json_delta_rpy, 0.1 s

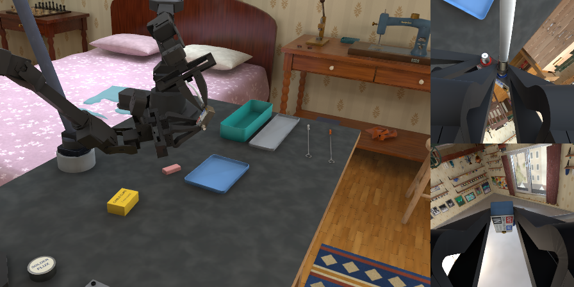R 348 3 981, 84 52 15, -54 82 20, 24. L 357 33 1019, 59 -22 -77, 78 40 48, 10. Camera 676 -847 1373, -28 86 -43, 94 33 4

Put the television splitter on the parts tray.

{"right": {"grip": 0.21}, "left": {"position": {"x": -0.7, "y": -0.3, "z": -0.6}, "rotation": {"roll": 3.5, "pitch": -5.1, "yaw": -1.5}, "grip": 0.01}}
